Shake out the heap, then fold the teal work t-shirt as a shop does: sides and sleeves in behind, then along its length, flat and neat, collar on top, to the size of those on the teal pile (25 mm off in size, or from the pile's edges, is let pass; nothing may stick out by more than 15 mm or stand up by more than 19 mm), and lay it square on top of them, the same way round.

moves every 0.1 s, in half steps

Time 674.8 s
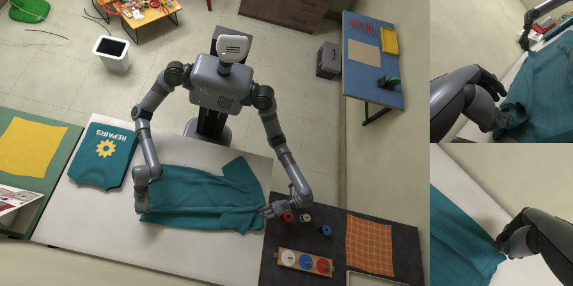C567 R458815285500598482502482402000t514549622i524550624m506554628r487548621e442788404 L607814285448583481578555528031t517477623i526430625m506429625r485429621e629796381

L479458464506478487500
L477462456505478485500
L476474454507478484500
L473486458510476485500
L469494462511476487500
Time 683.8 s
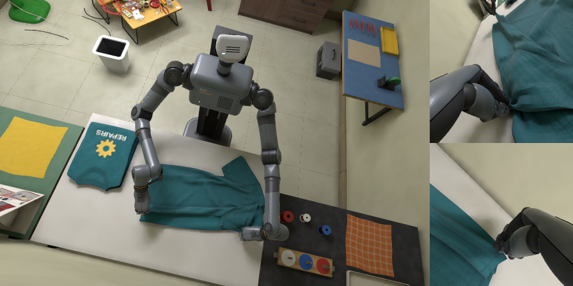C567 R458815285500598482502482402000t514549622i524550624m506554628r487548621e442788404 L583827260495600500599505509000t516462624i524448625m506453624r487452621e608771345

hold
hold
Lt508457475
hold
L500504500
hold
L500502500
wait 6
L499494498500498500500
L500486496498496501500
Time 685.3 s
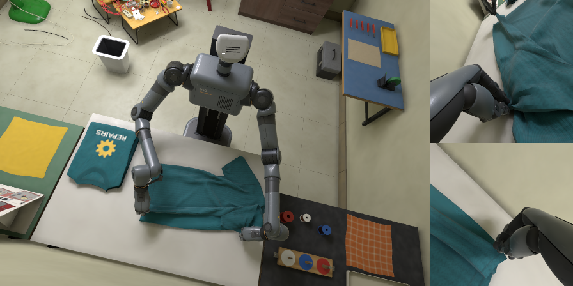C567 R458815285500598482502482402000t514549622i524550624m506554628r487548621e442788404 L583827259495600500599505510000t515460624i524448625m506456623r487452621e609771345

L499480494499496503500
L497474495499494503500t508459476
L496468493499492503500
L496470493499492503500
L496472493499494503500
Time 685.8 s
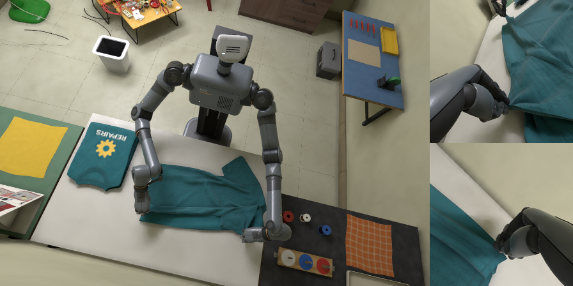C567 R458815285500598482502482402000t514549622i524550624m506554628r487548621e442788404 L582819257493600498598508516000t515460624i524448625m506456623r487452621e610771346

L497474495499494503500
L497478495
L498484497501496502500
hold
hold
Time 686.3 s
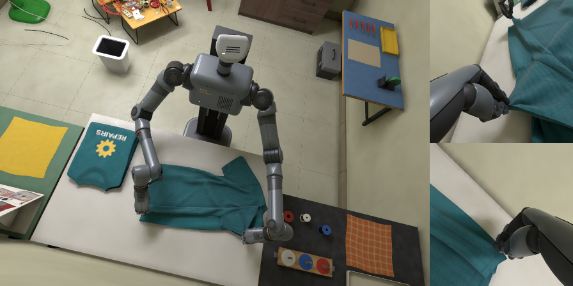C567 R458815285500598482502482402000t514549622i524550624m506554628r487548621e442788404 L582815256491600498598509520000t515460624i524448625m506456623r487452621e611771346

L500500500
hold
L500498500
R500496496 L499492498498498501500
R497490490 L497484495498494504500
R496484484 L492476491499490505500
R496482481500502500500 L491472489497488506500
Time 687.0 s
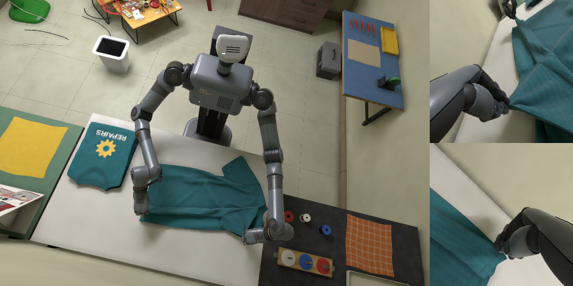C567 R457813283501598482502482402000t514549622i524550624m506554628r487548621e442787402 L581812255489599497596511524000t515460624i524448625m506456623r487452621e612771347

R495482480 L490468487497486506500
R494482481500502500500 L490470487498486508500
R495482480 L489470485498488508500
R495486480500502500500 L489472485498488508500
R494488478 L487472485495486507500
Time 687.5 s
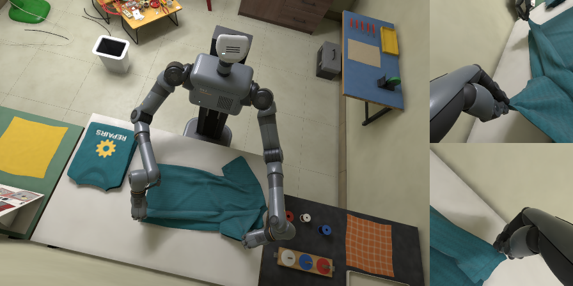C567 R456809277500598482500482402000t514549622i524550624m506554628r487548621e443784397 L578804251483598493592519535000t515460624i524448625m506456623r487452621e612772347

R494488481 L487474485495486507500
R494490481500502500500 L487476485498488508500
R495492480 L487476485498488508500
R495496480 L487478482497486506500
R495498480498502501500 L487478482495486507500
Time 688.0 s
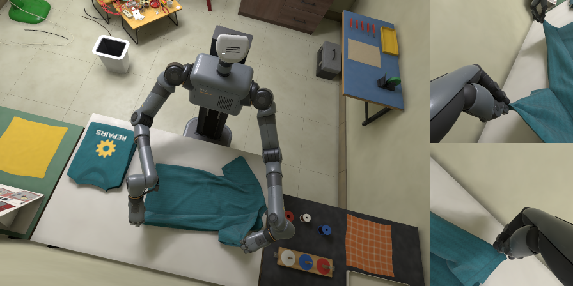C567 R454806272500599483499483401000t514549622i524550624m506554628r487548621e445781391 L574798247478597487586526545000t515460624i524448625m506456623r487452621e611773347

R494498481 L486478483493486508500
R494498481497502499500 L486480483495486507500
R495500480496504500500 L486482483495484507500
R495502480 L485482481492484507500
R495500480498502501500 L484482479492484507500
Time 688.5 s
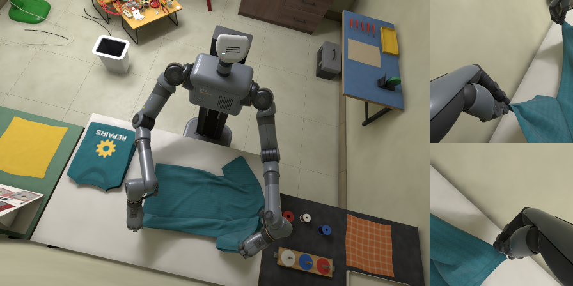C567 R453806266499598481497481402000t513549622i524550624m506554628r487548621e448779387 L569791241473594478576535555000t515460624i524448625m506456623r487452621e609775348

R493500479496502500500 L484482479493484508500
R493500479496504500500 L482482480493486508500
R495500480 L481484479493486508500
R496502481497502499500 L482484476492484507500
R494502481496502500500 L483486478494484506500
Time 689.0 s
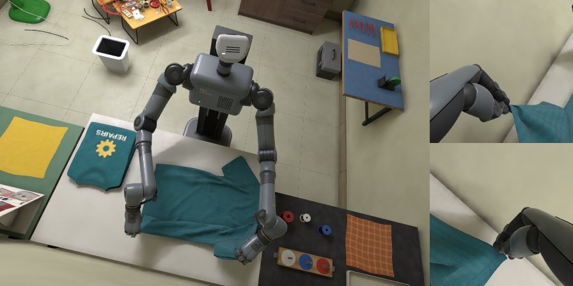C567 R451807260499598478495478403000t513549622i524550624m506554628r487548621e450776383 L564787234470590468564544563000t515460624i524448625m506456623r487452621e605776348

R494504481497504502500 L480486477494484506500
R495502480498504501500 L480488477492484507500
R496502484497502499500 L485490481494488506500
R497502490 L490494487498492504500
R500500496 L494496494
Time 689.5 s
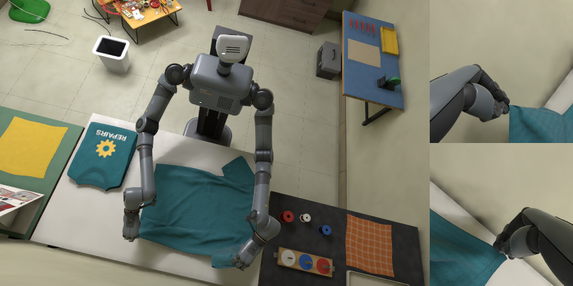C567 R450808255498597476492476403000t513549622i524550624m506554628r487548621e453774380 L560784228470587461554550568000t515460624i524448625m506456623r487452621e601777347

L497498499498498501500
hold
hold
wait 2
L501500502
hold
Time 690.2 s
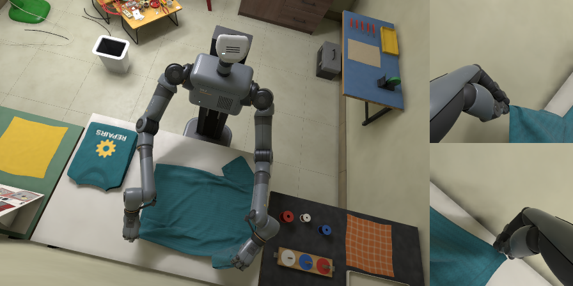C567 R450807255498597476492476403000t513549622i524550624m506554628r487548621e454774380 L560784228470586460553550568000t515460624i524448625m506456623r487452621e601777347

hold
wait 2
R499500503 L502500508
R500500507 L504500516502500499500
R500500512503500501500 L507500524
R498500513 L506498531502502499500
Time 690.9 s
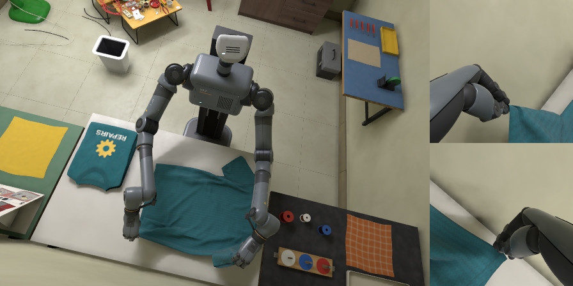C567 R450808256498597477492476403000t513549622i524550624m506554628r487548621e453774381 L561784231470587460553550569000t515460624i524448625m506456623r487452621e602780349

R498500513 L507500533
R499500514502500499500 L508500530503500501500
R499502514 L506500531
R498500513502502499500 L506500531502500499500
R500502512 L507502533
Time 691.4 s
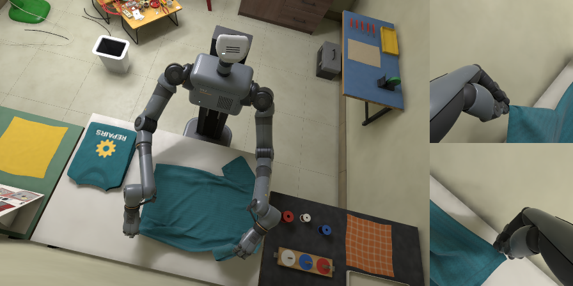C567 R449808260498597478492478403000t513549622i524550624m506554628r487548621e451777383 L563784240471588462553548569000t515460624i524448625m506456623r487452621e606786355

R501502513503500501500 L508500530502500499500
R501502513 L508500530503502498500
R500502512 L506500531
R501502513502500499500 L506502531503500498500
R503502512 L506504531
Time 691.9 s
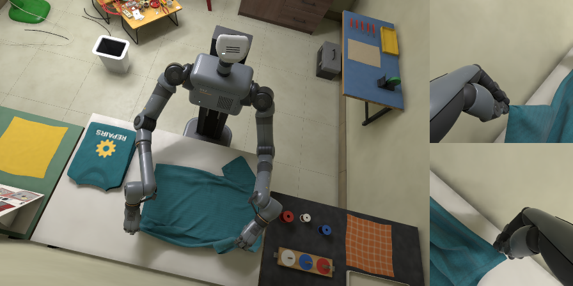C567 R449809264498598479492479403000t513549622i524550624m506554628r487548621e449779386 L565784249472589464555546570000t515460624i524448625m506456623r487452621e609790360

R502502511 L506506531503500498500
R502504511503500501500 L506508531503500498500
R503504512 L508508530503500498500
R503502512 L508512530503500498500
R500502512 L506512531503500498500
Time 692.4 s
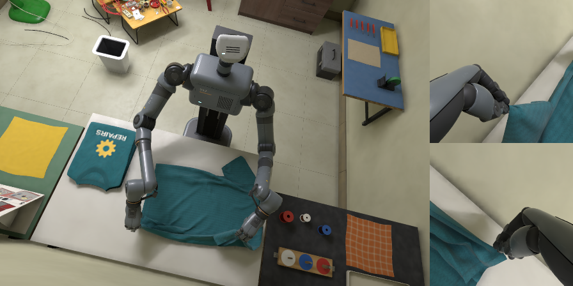C567 R450810266498598481492481402000t513549622i524550624m506554628r487548621e448780388 L567786256473590466555543571000t515460624i524448625m506456623r487452621e612794366

R502504511502500499500 L505512529503500498500
R502506511 L505514529503500498500
R502504511 L505516529503500498500
R502504511 L507514528503502498500
R502504511503500501500 L507514528502502496500
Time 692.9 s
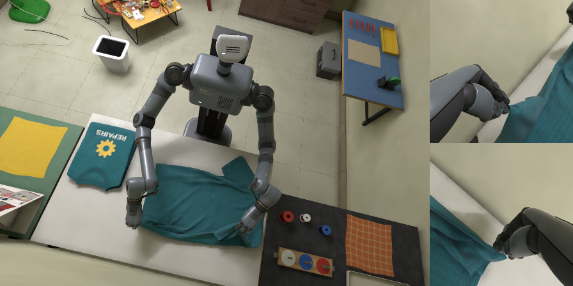C567 R450811270498598481492481402000t513549622i524550624m506554628r487548621e447782391 L568790265475592469556540573000t515460624i524448626m506456623r487452621e615798372

R502504511 L506516527502500496500
R502504511 L505518525503500498500
R502506511 L504516523503500498500
R501506509 L504516523503500498500
R502506508 L504518523
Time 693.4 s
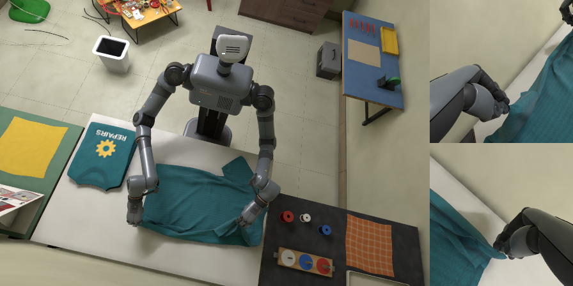C567 R451812272498598483492483402000t513549622i524550624m506554628r487548621e446783393 L570795272477593471557537573000t515460624i524448626m506456623r487452621e617800378

R502506508 L504520523502500499500
R503506510 L506520522503500498500
R502506511 L506522522
R501508509 L503522521502500499500
R501510509 L503524521502500499500
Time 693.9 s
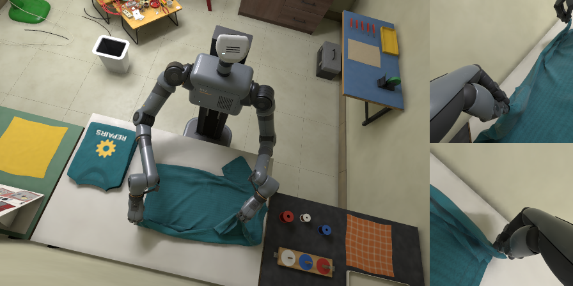C567 R451814275498598483492483402000t513549622i524550624m506554628r487548621e446785395 L571801278479594473557535574000t515460624i524448626m506456623r487452621e619803385

R502508508 L504526519503500498500
R502508508 L504528519e495510524
R502510508 L504528519502500499500
R502510508 L504528519501500497500
R501508506 L504528519502500496500
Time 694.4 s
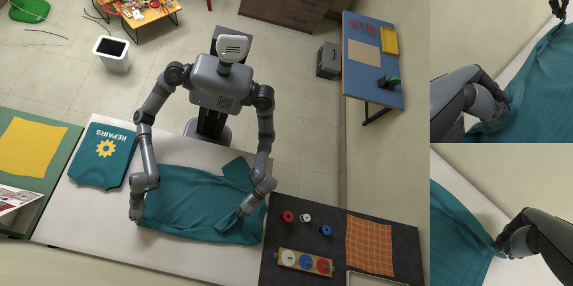C567 R452817277498598483492483402000t513549622i524549624m506554628r487548621e446787398 L573808284480595475558532575000t515460624i524448626m506456623r487452621e618805391

R501508506 L503528517
R501508506 L501524513
R500506504 L501516509
L502508503502500499500
hold
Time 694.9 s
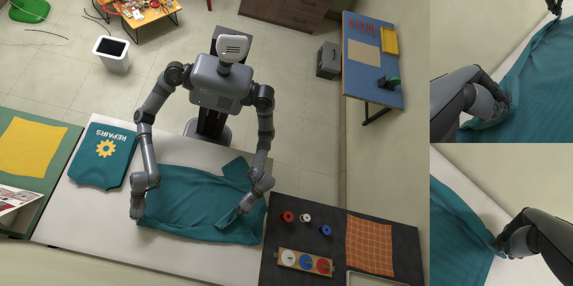C567 R452819278498598483492482402000t513549622i524549624m506554628r487548621e446788399 L573814287481595476558531575000t515460624i524448626m506456623r487452621e619806395

R500500500
hold
hold
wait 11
R500502504 L500502504500502500500
R500504507 L500506507500504500500
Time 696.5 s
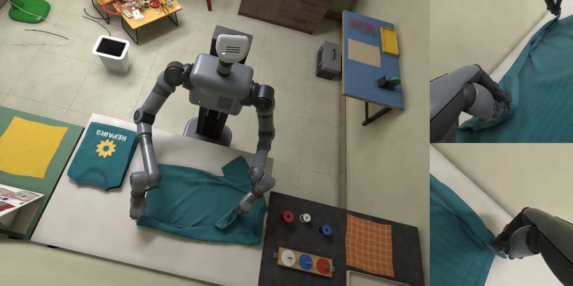C567 R452819279498598483492483402000t513549622i524549624m506554628r487548621e446788399 L573814287481595476559530575000t515460624i524448626m506456623r487452621e619806395

R499506510497500499500 L501508509498506501500
R498506513496500500500 L502510511498508501500
R499508514496500500500 L503512512500510500500
R498506513 L504514514500510500500
R498508513497500499500e489504518 L503514512500508500500
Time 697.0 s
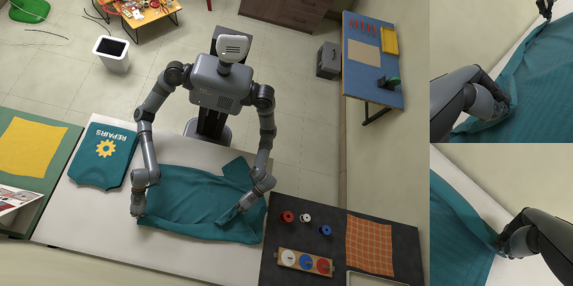C567 R452821282498598480492479402000t513549622i524549624m506554628r487548621e445790403 L574818290479595477565531569000t515460624i524448626m506456623r487452621e622806398

R498508513496500500500e490504519 L503512512500508500500
R498508513496498500500e497508518 L503514512500508500500
R499508514e498508517 L503514512500508500500
R499504510497500499500 L503510510501508502500
R499504505 L501506506
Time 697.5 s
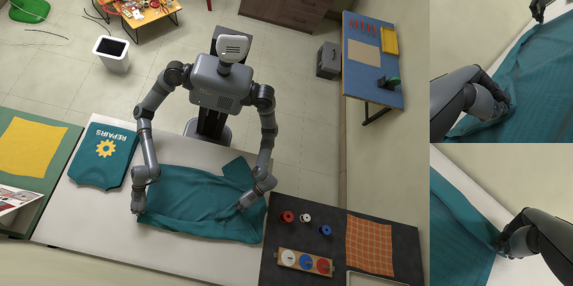C567 R451823285499597476492476403000t513549622i524549624m506555628r487548621e444792408 L574821293477595479570531565000t515460624i524448625m506456623r487452621e624805400

L501504502500502500500
hold
R501500502 L500498500
hold
hold
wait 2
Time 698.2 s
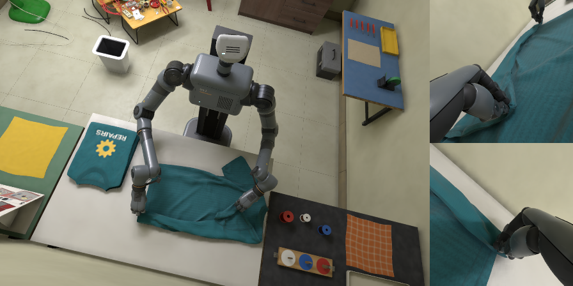C567 R451823285499597476492476403000t513549622i524549624m506555628r487548621e444792409 L574821294477595479570531564000t515460624i524448625m506456623r487452621e624805400

R500502500 L500504500
R501504502 L499508498
R501504502 L498512497
R503506501 L499512494
R503506501 L499512494
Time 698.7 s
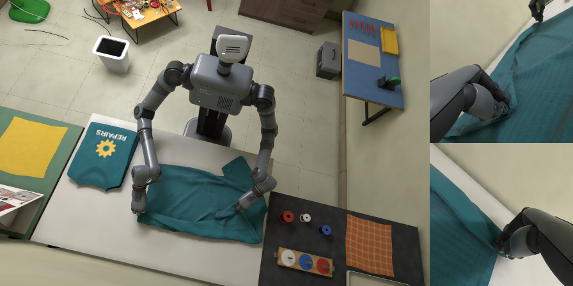C567 R452824285499597476492476403000t513549622i524549624m506555628r487548621e444793409 L574824293477595479570531564000t515460624i524448625m506456623r487452621e624805400

R501504502 L498508497
L499504498
hold
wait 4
R500502500
hold
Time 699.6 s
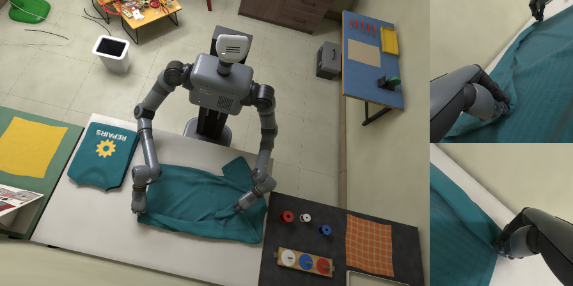C567 R452825285499597476492476403000t513549622i524549624m506555628r487548621e444793409 L574825292477595479570531564000t515460624i524448625m506456623r487452621e623805400

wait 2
Rt509532481i498481490m500483489r500501500 Lt507463479i498525487m500506496r500499500
Rt505512493i500495496m500496495r499508500 Lt504482491i499508496m500494500r499492500
Rt503486501i501513501m500508498r499513501 Lt502504499i501493499m500483502r499487501
Rt502477502i501515501m500510499r499515500 Lt502513500i501488499m500480502r499484500
Rt502478502m500508498r499511499 Lt502517501i501486499m500485502
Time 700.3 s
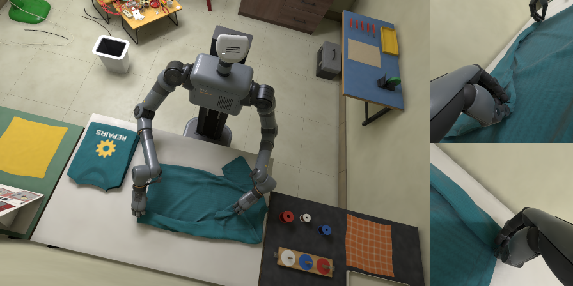C567 R452825285499597476492476403005t515539623i525560625m506561626r486560622e444793409 L574825292477595479570531564005t517463622i525441625m506442624r486440622e623805400

Rt501488501i501506500m500505499 Lt500512501i501490500m500491501r499494499
Rm500503499r500503500 Lt500505501i500497500m500497500
Lt500500501r500499500
Ri500501500 Lt500499500
Li500501500
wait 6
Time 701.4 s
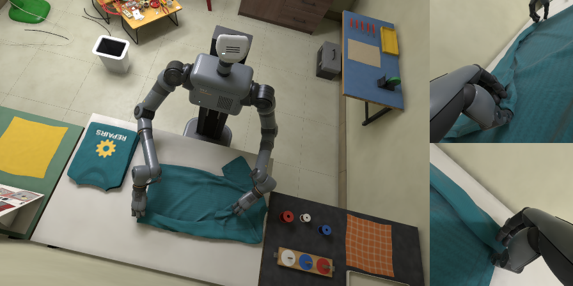C567 R452825285499597476492476403023t516527624i525567625m506567625r486567621e444793409 L574825292477595479570531564023t517473623i525434624m506434624r486434621e623805400

Le515492498
Le547474494
L500498500e572458489
Le574448485
Le569442483
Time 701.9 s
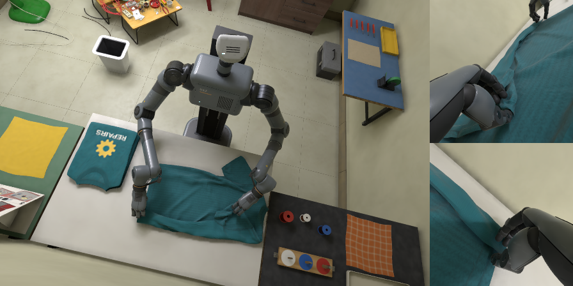C567 R452825285499597476492476403023t516527624i525567625m506567625r486567621e444793409 L574824292477595479570531564023t517473623i525434624m506434624r486434621e636797398

Le562438480
R500500500 Le556436477
Le550434474
Le542434473
Le535434473
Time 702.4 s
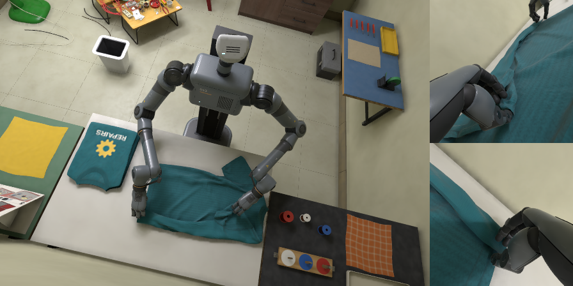C567 R452825285499597476492476403023t516527624i525567625m506567625r486567621e444793409 L574825292477595479570531564023t517473623i525434624m506434624r486434621e651780391

Le530434471
Le524438473
L499498498e517442474
Le511446475
Le508452477
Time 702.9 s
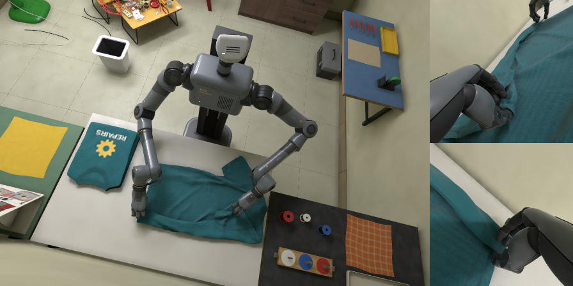C567 R452824285499597476492476403023t516527624i525567625m506567625r486567621e444793409 L574824292477595479570531564023t517473623i525434624m506434624r486434621e657763384

Le505458481
Le503462482
R500498500 L500498500e500470484
R498486501 L501486502e502472492
R495470503 L499470503e506470499
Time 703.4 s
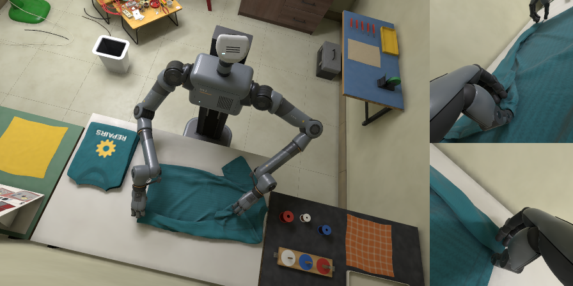C567 R452823285499597476492476403023t516527624i525567625m506567625r486567621e444792409 L574823292477595479570531564023t517473623i525434624m506434624r486434621e658753380

R493454508 L498456508
R494444513 L499446510
R494444517500496500500 L498446517501496497500
R493448525503494501500 L498450524504492495500
R495452535504492500500 L497452532507488496500
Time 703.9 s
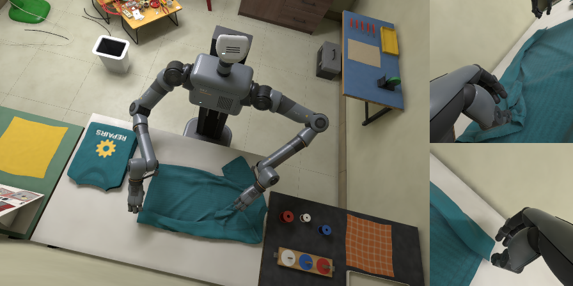C567 R450808290499597477495477403023t516527624i525567625m506567625r486567621e439789411 L574809297480596480568529568023t517473623i525434624m506434624r486434621e660744382

R497452543504492500500 L497452539507488496500
R498458552505492501500 L497458548506488494500
R498462557505492501500 L498462549506488494500
R502470559506490499500 L497470548506490494500
R502476556504490500500 L497476543504490495500
